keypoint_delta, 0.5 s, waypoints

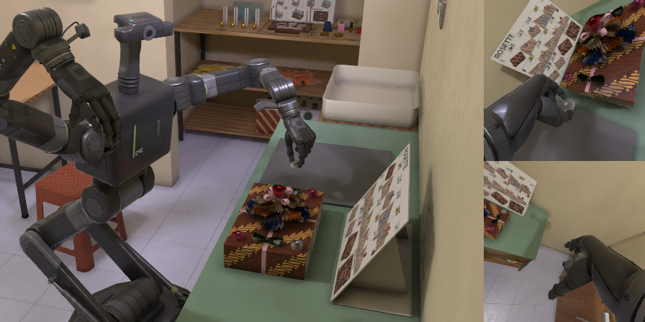R -291 495 1118, 0 100 0, 87 0 -49, 96, tips 15 -12 123, 21 106 124, 4 106 125, -13 107 122, -28 104 102. L 177 839 1665, 0 100 0, -53 0 85, 15, tips 15 -27 124, 15 -67 125, 7 -45 63, -10 -43 56, -22 -42 51. Base. Camera 977, 1 45 89, 100 -1 0

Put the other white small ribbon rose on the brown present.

R500500499499501501499501501 L404507441508500488489500511t501489498i501511497m500500500r500500500l500500500 B500500500
